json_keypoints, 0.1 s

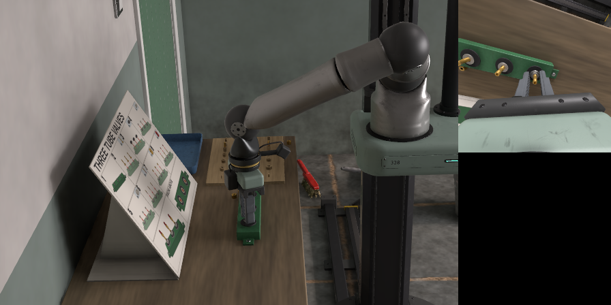R 340 -376 46, 0 0 -100, 94 35 0, 20. Base. Camera 1824 -294 893, -90 -7 -42, -5 100 -6
{"arm": {"points": [340.4, -376.2, 165.5, 321.2, -383.3, 45.6, 358.5, -369.6, 45.4]}, "base": [0.0, 0.0, 0.000]}

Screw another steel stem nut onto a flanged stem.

{"arm": {"points": [340.6, -375.7, 181.0, 321.5, -382.8, 61.1, 358.7, -369.1, 61.0]}, "base": [0.1, 0.0, 0.000]}
